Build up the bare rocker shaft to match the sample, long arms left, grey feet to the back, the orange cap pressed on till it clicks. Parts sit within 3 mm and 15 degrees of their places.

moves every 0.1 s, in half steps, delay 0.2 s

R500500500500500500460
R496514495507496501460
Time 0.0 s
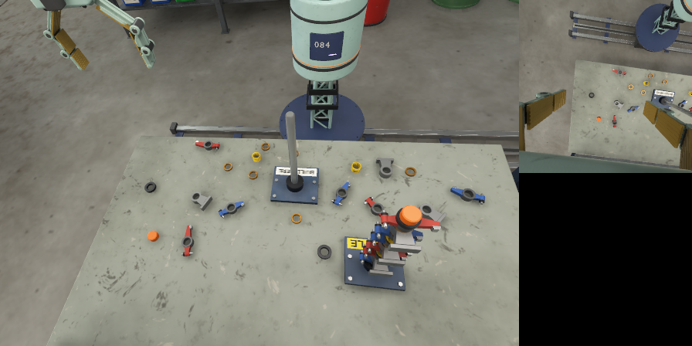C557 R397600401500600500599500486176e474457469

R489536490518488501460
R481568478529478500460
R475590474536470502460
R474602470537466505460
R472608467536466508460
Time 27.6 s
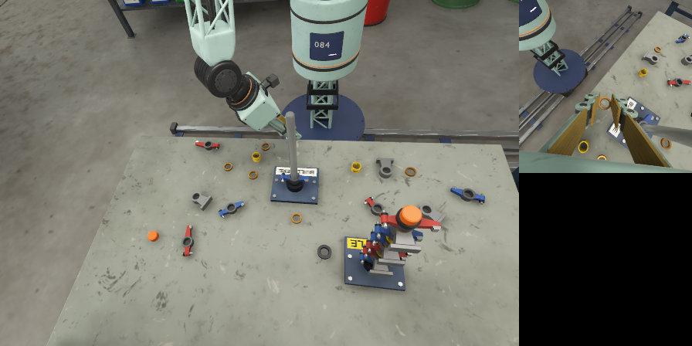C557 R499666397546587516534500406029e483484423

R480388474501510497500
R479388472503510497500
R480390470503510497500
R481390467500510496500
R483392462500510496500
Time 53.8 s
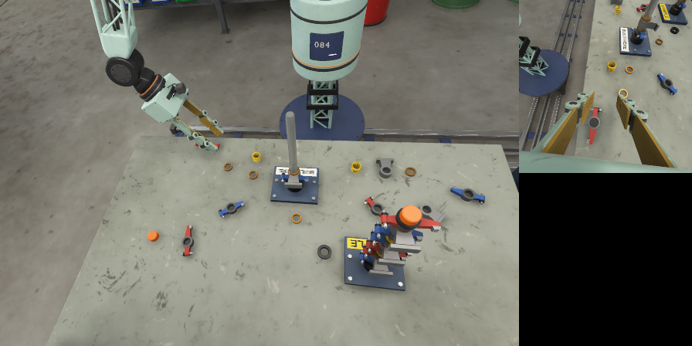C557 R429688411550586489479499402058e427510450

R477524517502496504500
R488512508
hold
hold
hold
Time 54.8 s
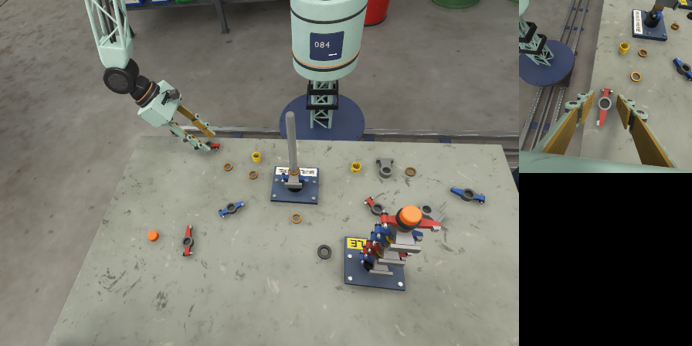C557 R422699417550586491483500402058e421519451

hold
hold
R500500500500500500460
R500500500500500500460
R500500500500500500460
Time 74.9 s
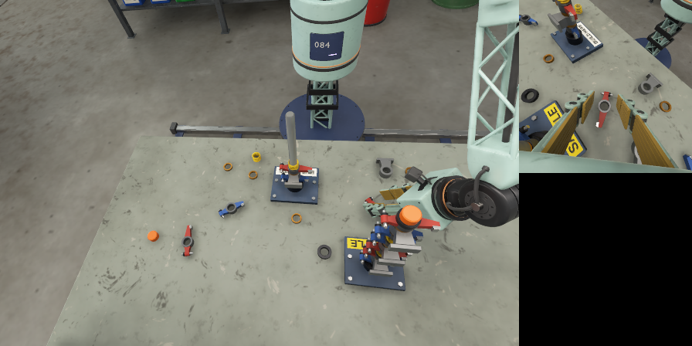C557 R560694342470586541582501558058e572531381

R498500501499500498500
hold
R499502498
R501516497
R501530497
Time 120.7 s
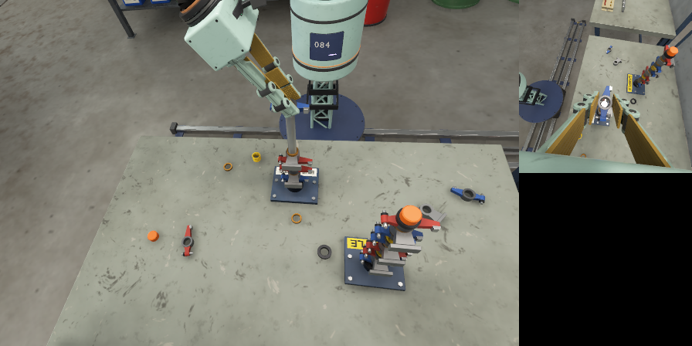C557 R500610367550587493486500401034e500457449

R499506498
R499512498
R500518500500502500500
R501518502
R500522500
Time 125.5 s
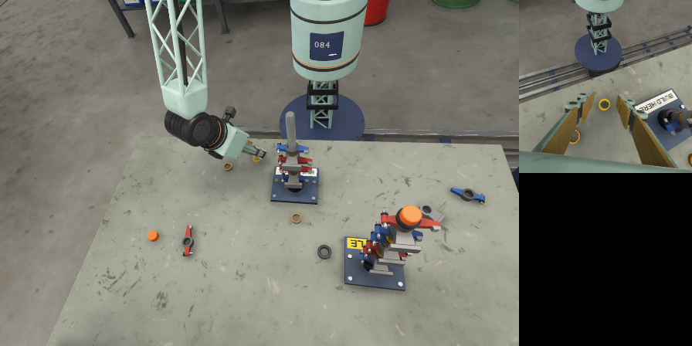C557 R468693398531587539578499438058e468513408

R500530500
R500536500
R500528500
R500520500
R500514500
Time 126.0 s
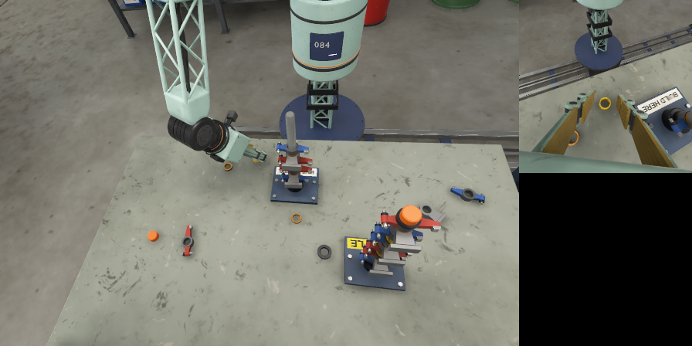C557 R468698398531586539578500438058e467518406

hold
hold
hold
R500500500500500500460
R500500500500500500460
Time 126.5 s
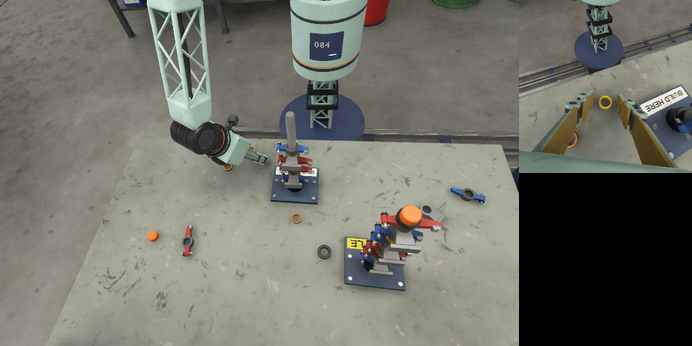C557 R468700398531587539578500438058e467519405

R500500500500500500460
R500500500500500500460
R500500500500500500460
R500500500500500500470
hold
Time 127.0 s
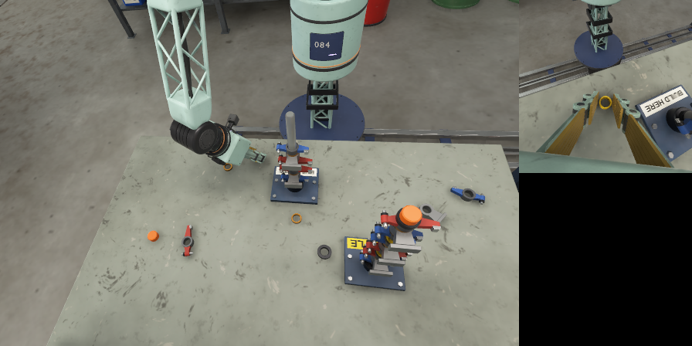C557 R468700398531587539578500438029e467519405

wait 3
R500484500
R500466500
R500442500
R501426497502498499500
R505408496502490499500
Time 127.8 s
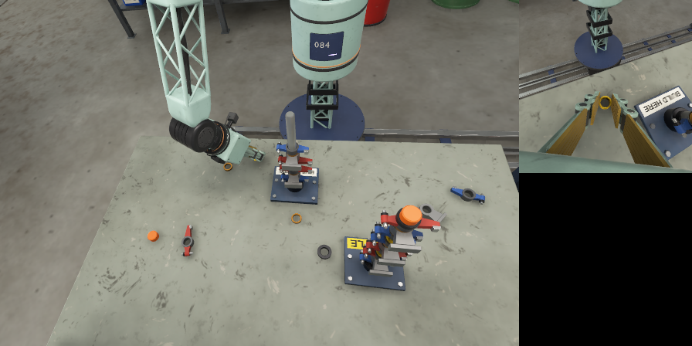C557 R468694398531587538578500438029e468514408

R510398493502482499500
R515394489502474499500
R519394485504466500500
R523396479506460499500
R525398478504454500500
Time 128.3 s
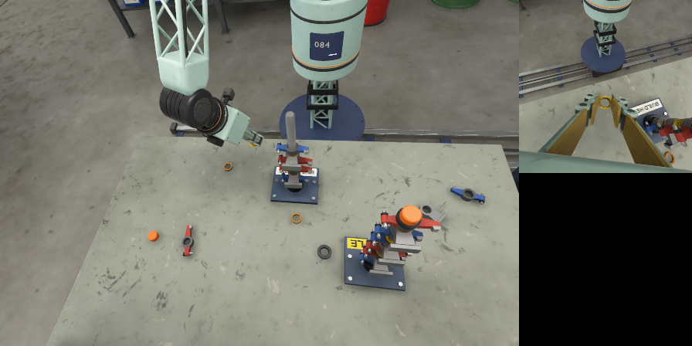C557 R470671396525588541586499450029e481494415

R526400475504450498500
R530398474504448498500
R533400470504448500500
R534402469503446501500
R535404467503444501500
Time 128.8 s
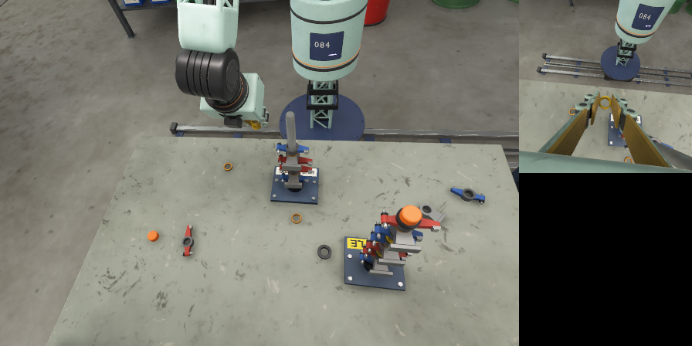C557 R478641389503588548600500495029e503478420

R536404464503444501500
R539410460503444501500
R542418457503444501500
R546430451503444501500
R549444447503444501500
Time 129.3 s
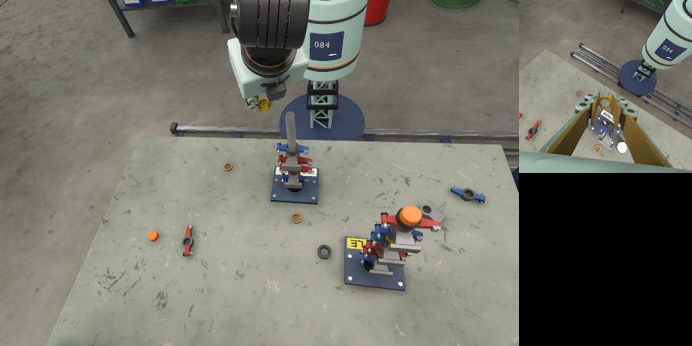C557 R487619381481588544592500540029e524464429

R545468449503450501500
R541488455501460502500
R532502464500472500500
R523506474500480500500
R510506487
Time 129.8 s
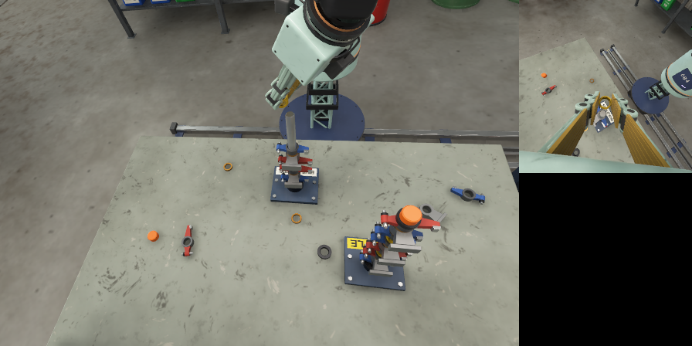C557 R499610368462586533565500576029e537461431

hold
R500500500499500498500
hold
hold
R500508500
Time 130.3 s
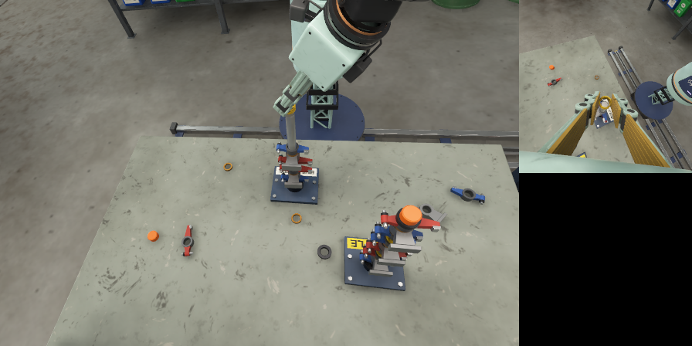C557 R500610366461587531562500579029e539462431

R502514499
R502518499
R502518499
R500522500
R500526500
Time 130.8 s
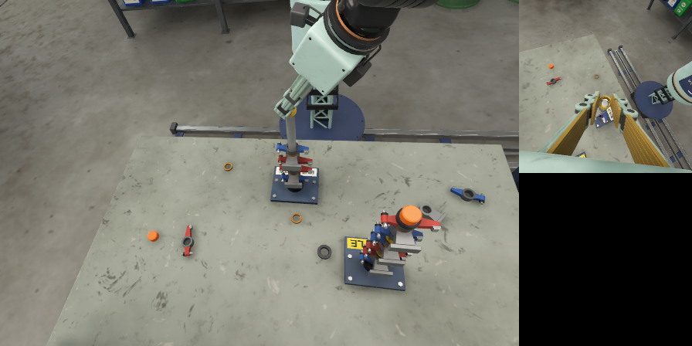C557 R501613366461586531562500578029e539463429

R501536502
R500546500
R500556500
R500558500
R500558500
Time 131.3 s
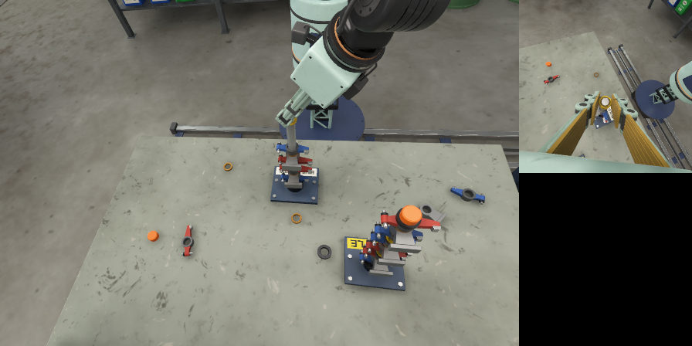C557 R500623366461586532562500578029e538468423

R500558500497498499500
R500558500
R500556500
R500546500
R500532500
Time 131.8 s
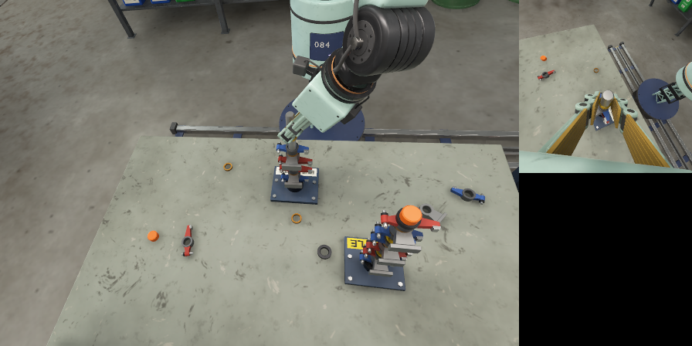C557 R500638366460586531562500579029e538475415

R500518500
R500508500500500500529
hold
R502500499
hold
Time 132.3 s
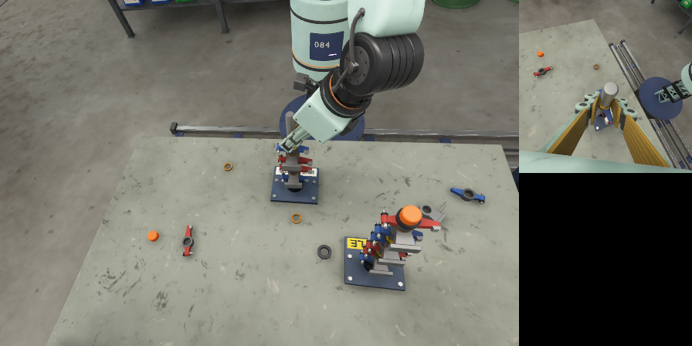C557 R500644366460586531562500579029e538478412

hold
hold
hold
hold
R508488494
R521474484
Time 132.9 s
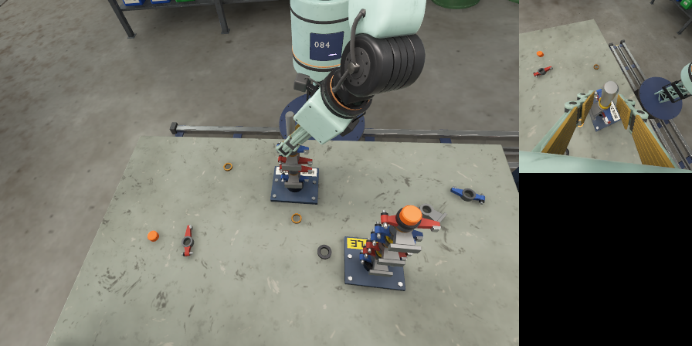C557 R501644366460586531562500579058e538478412

R539462469
R554464458
R576470450500500500500
R593482449500498500500
R606502457500496500500
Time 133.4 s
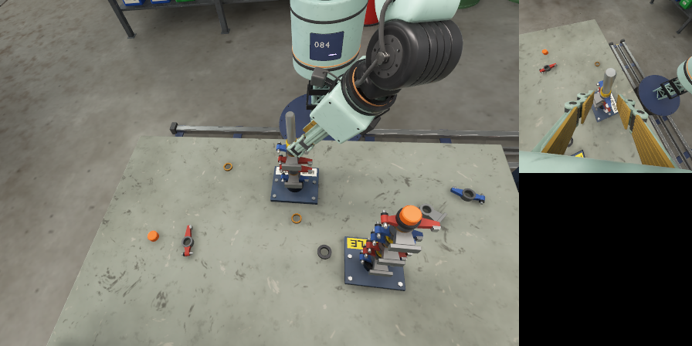C557 R512636358461587531561500579058e545477413

R610520466500496500500
R610536477500496500500
R609546484499494498500
R607554489499494498500
R604556493499492498500
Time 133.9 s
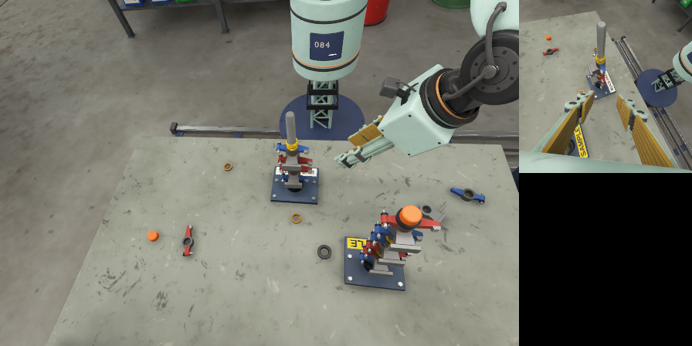C557 R540641350458586529558501581058e563485408

R605560495499492498500
R603560495500494496500
R602562498500494496500
R599562497498494496500
R602562498498492496500
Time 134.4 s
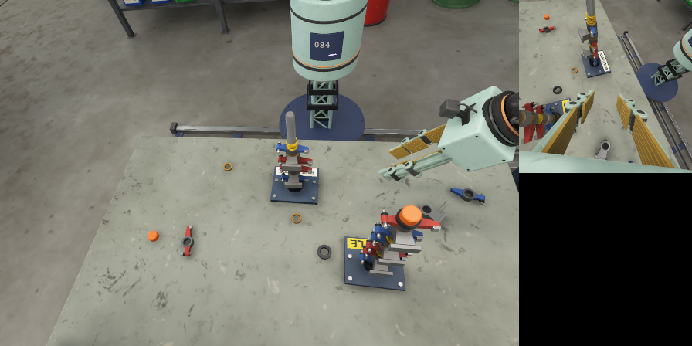C557 R567656349457586527553500585058e582497402

R600564499498492496500
R600564499498492496500
R600564499498494496500
R600564499498492496500
R598564500499492498500
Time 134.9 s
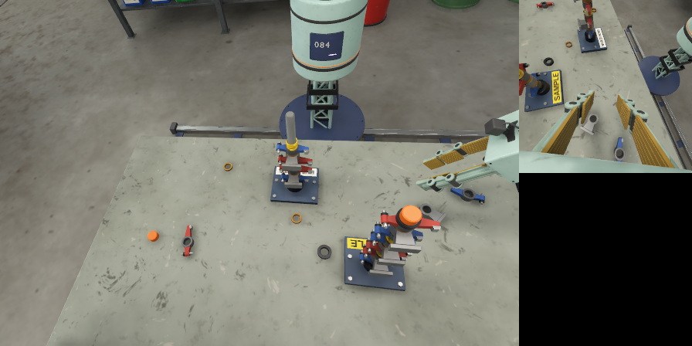C557 R594673349455586524547500588058e601511399

R598564500498492496500
R596566499498492496500
R583560500498494496500
R568552500497494497500
R547538501
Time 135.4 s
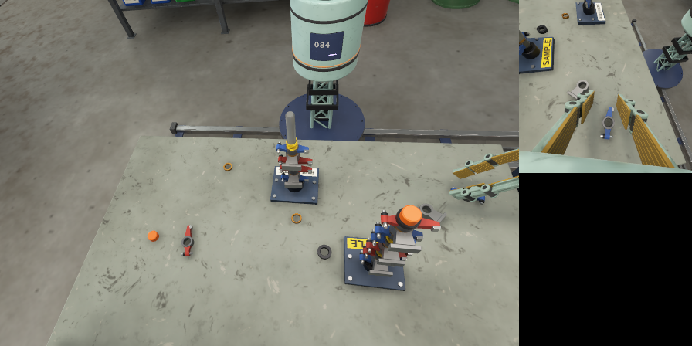C557 R620690349453586522541500591058e619529399

R530524499
R514512498498498496500
R504506500
hold
hold
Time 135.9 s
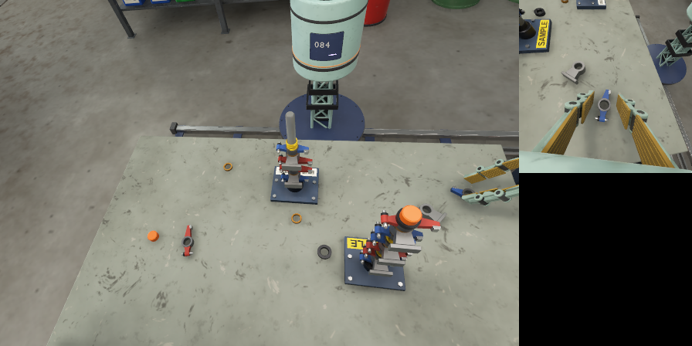C557 R626695349453586520539500592058e624534400

R501514497499502498500
R501530497500504500500
R501532497
R500522500
R502508499499500498500
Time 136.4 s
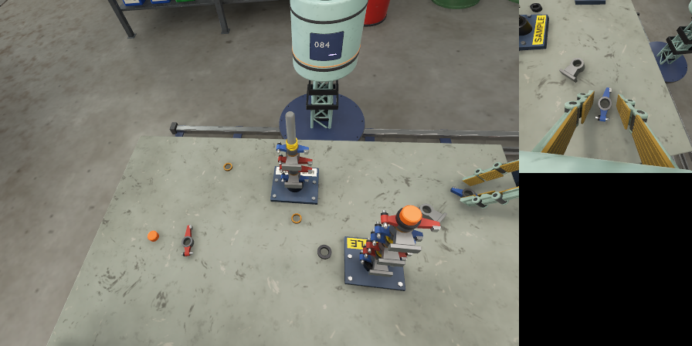C557 R626700349454586521541500591058e624538398

hold
hold
R500500500500500500460
R500500500500500500460
R500500500500500500460
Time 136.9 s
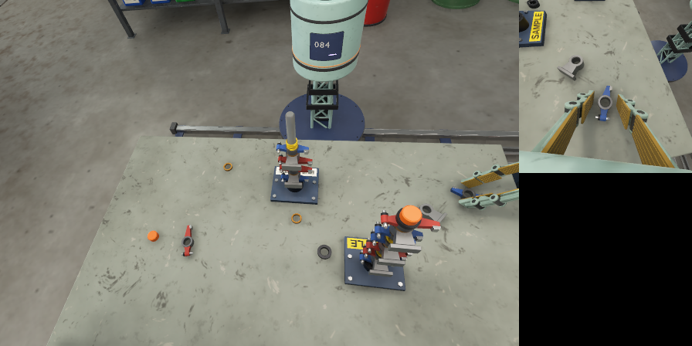C557 R626701348454586521541500591058e624539398

R500500500500500500460
R500500500500500500460
R500500500500500500490
R500500500500500500490
R500500500500500500490
hold
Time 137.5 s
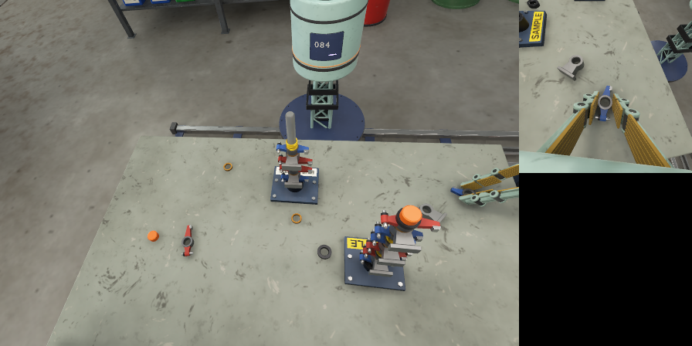C557 R626701348454586521541500591034e624539398

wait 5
R500484500
R500466500
R500440500
R497424499500502500500
R486406502500510500500
R470398502502522499500
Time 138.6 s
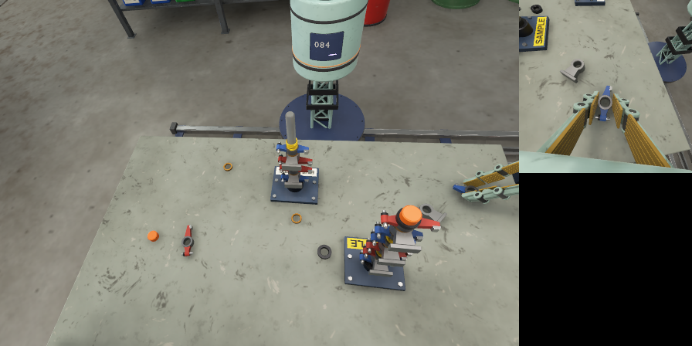C557 R626692348454587520541500591034e623530400

R450398507503536501500
R433406508504546500500
R421416509504552500500
R415420510504558500500
R410428510505560502500
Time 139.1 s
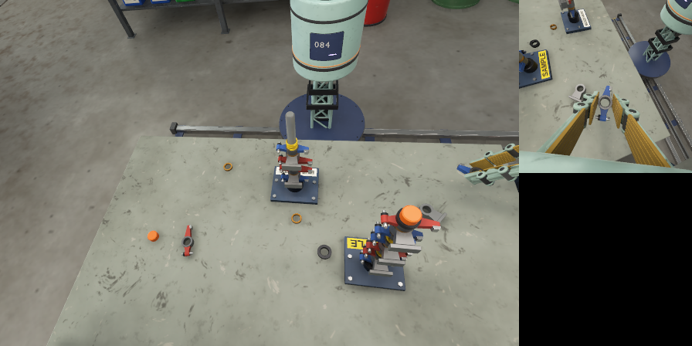C557 R613665350464588532567501574034e606511402

R407430509505560502500
R407434509504560500500
R407436509504562500500
R408438510504562500500
R407438509503560501500
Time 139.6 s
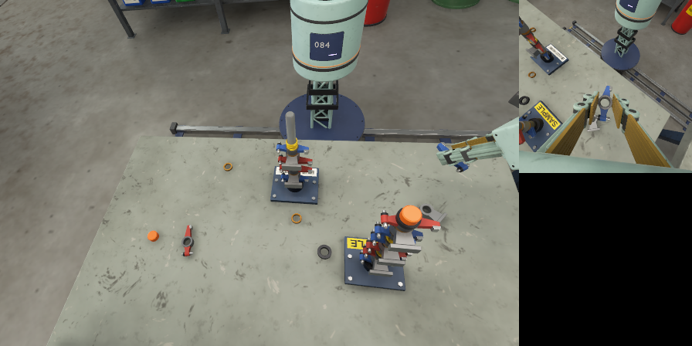C557 R589648353486587547596500529034e578498400

R406438509502560499500
R406438509502560499500
R406438509502560499500
R409440508503558501500
R407442509503558501500
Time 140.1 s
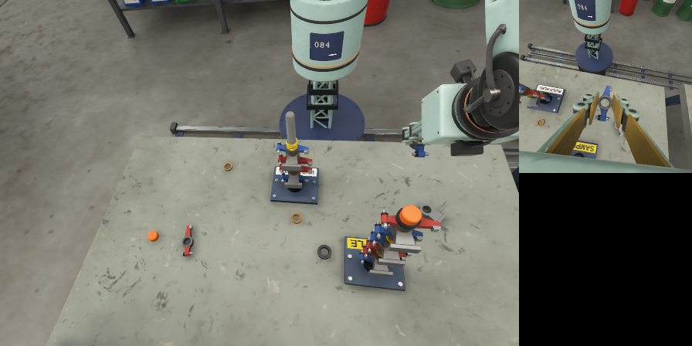C557 R565632355513587547597499474034e550484407

R407442509503558501500
R406440511502560499500
R408442510500558500500
R408448510501558502500
R407452513502558504500
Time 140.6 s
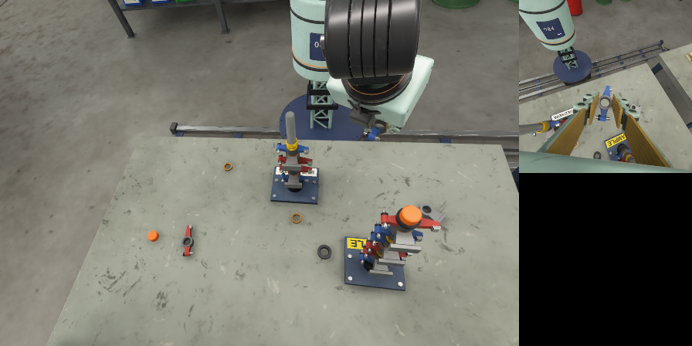C557 R543618357535587536573500431034e526471421

R406458516502556504500
R407464518499556503500
R406478520501558502500
R408492524501558502500
R417508526501550502500
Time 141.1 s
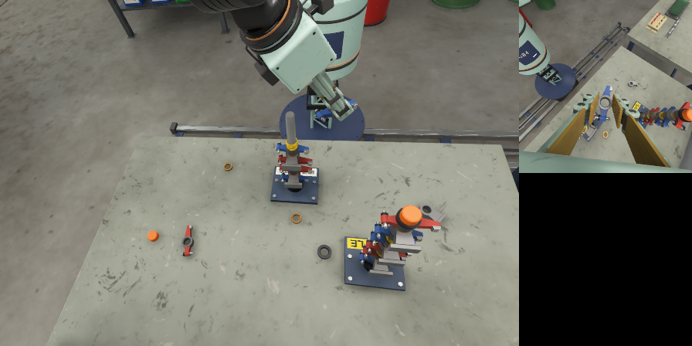C557 R519607360547587514528500404034e509461438

R433516526500540500500
R452516519501528502500
R468512512501518502500
R485506507502510504500
R495502502
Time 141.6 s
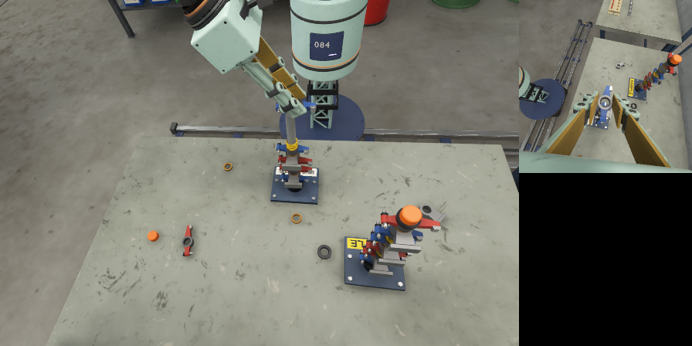C557 R501610366550586494488500401034e500457448

hold
hold
R500506500
R500512500499500498500
R500518500
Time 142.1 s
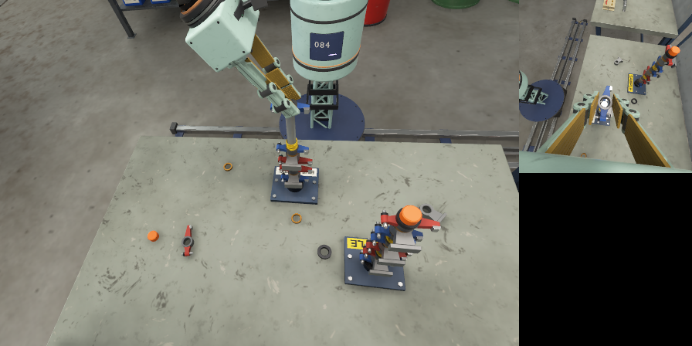C557 R500610367549587494487501401034e500457448

R498518501
R498522501
R500526500
R500536500
R500544500
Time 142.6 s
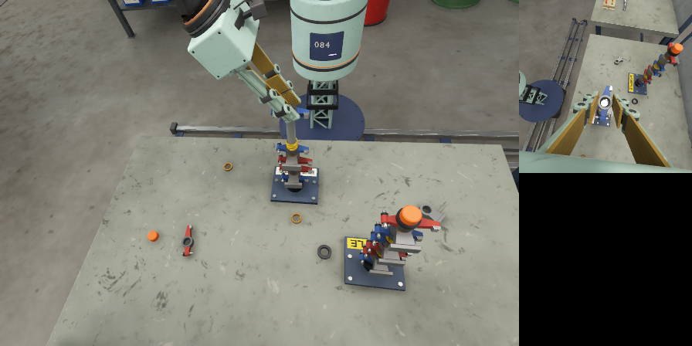C557 R500616367550586494487501401034e498460445

R500552500
R500556500
R500558500
R500556500499502503500
R500544500
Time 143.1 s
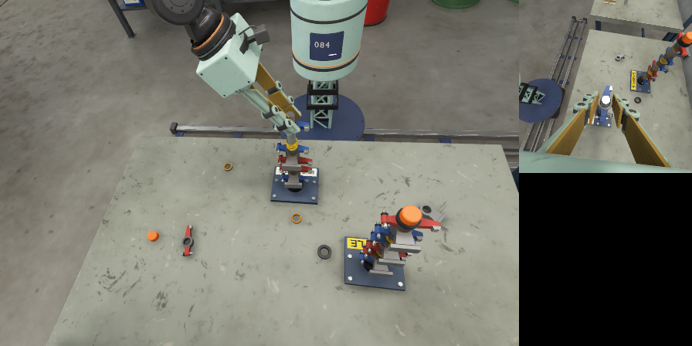C557 R500629367550586494487501401034e494466438

R500530500
R500518500
R500508500500500500523
R500502500
hold
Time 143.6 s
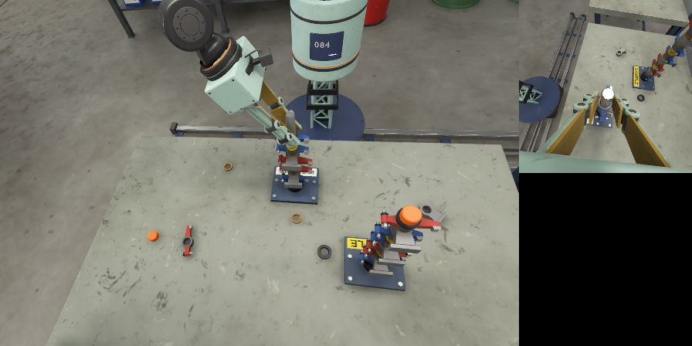C557 R500638367549587493486500401034e492470434

hold
hold
hold
hold
hold
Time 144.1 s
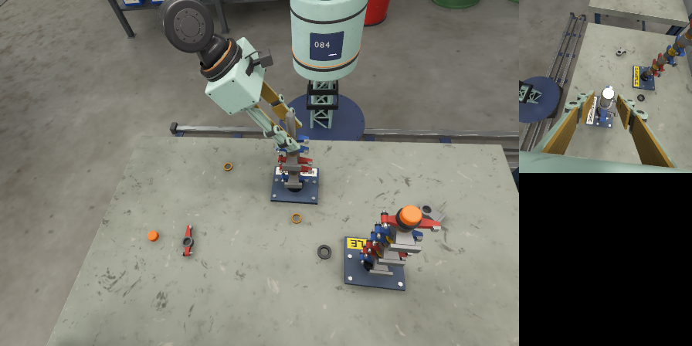C557 R500638367550587493486500401058e492470434

R489486500
R473472503
R451462509
R433466512500498500500
R417484520500490504500
R407506528501482508500
R416538538500470511500
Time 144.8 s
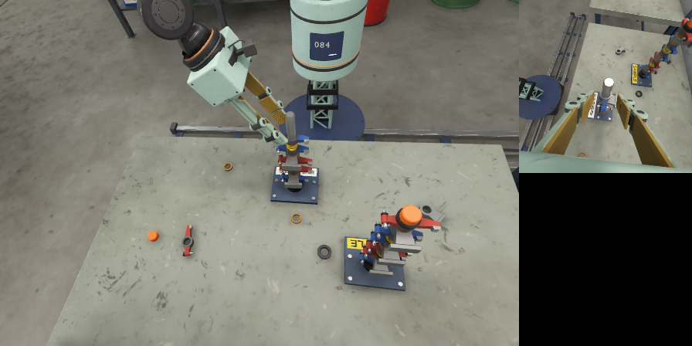C557 R488631369549587493487499401058e487468440

R427562542500460511500
R441580540501454508500
R449590538503450507500
R455596536504448505500
R457596532503446503500
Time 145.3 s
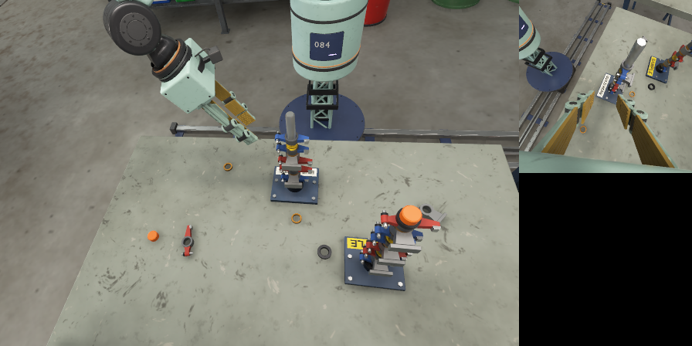C557 R467646379543590509523498403058e475480433

R455596527504446500500
R456596524505446498500
R455598522505448498500
R454598520504450500500
R454598519503450501500
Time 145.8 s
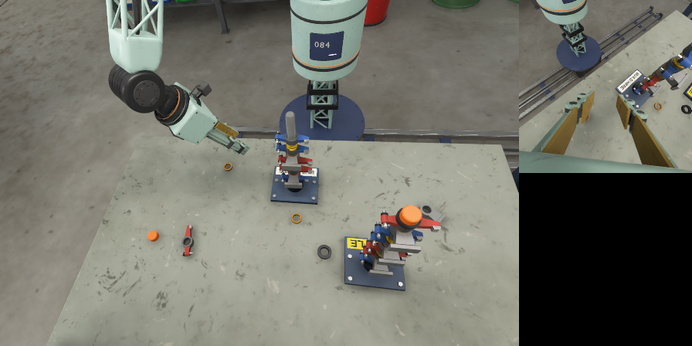C557 R457668385538588529561499421058e465502418

R454596519502452504500
R459584516502458504500
R468568512500466504500
R475550507500474504500
R485534507500482504500
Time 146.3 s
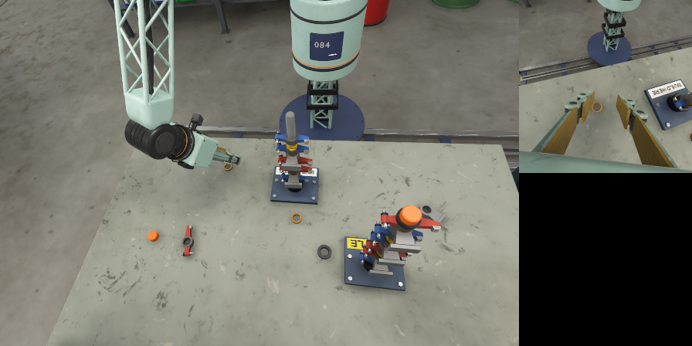C557 R445691390526586544587498451058e461522408

R493518503
hold
R499502498499498503500
hold
hold
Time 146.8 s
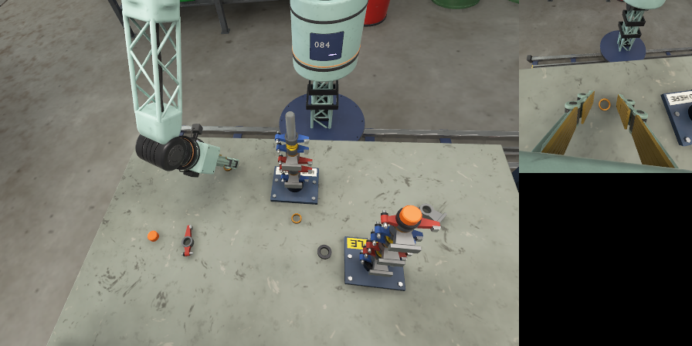C557 R442697391520586546592500460058e461525406

R500508500
R502516499
R502518499
R500512500
hold
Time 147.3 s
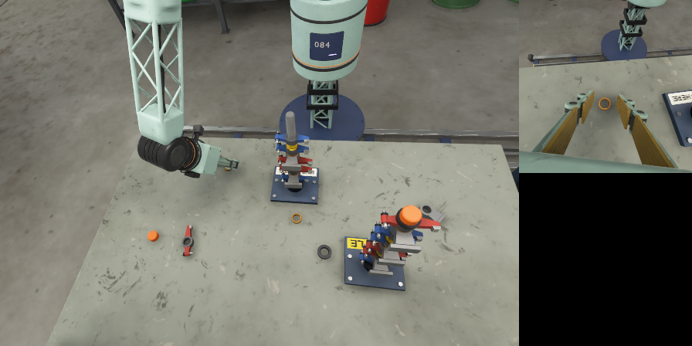C557 R442700391520586546592500461058e461527405

hold
R500500500500500500460
R500500500500500500460
R500502500500500500460
R500500500500500500460
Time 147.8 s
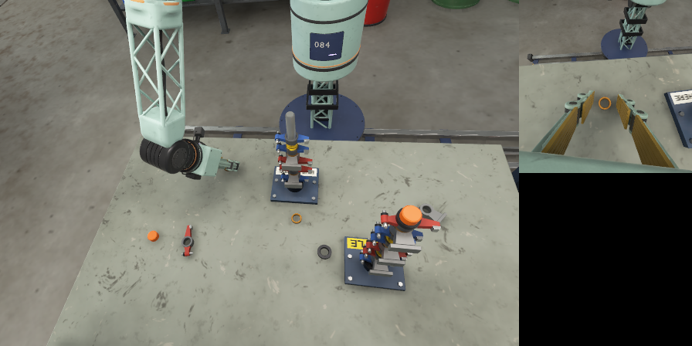C557 R442700391520586546592500461055e461528405

R500500500500500500465
hold
hold
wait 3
R500484500
R500466500
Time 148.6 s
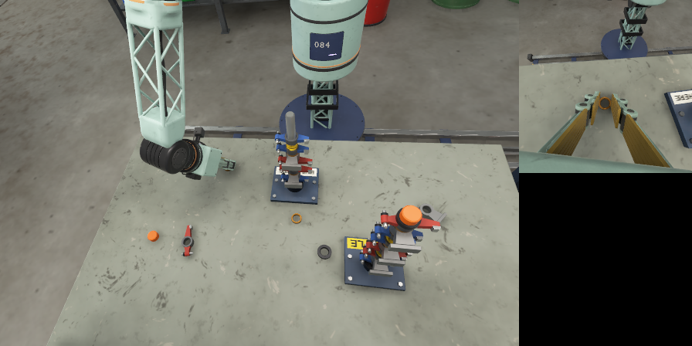C557 R442700391520586546592500461029e461528405

R500442500
R502426499
R507408497502492499500
R515398493502482499500
R526396489502470499500
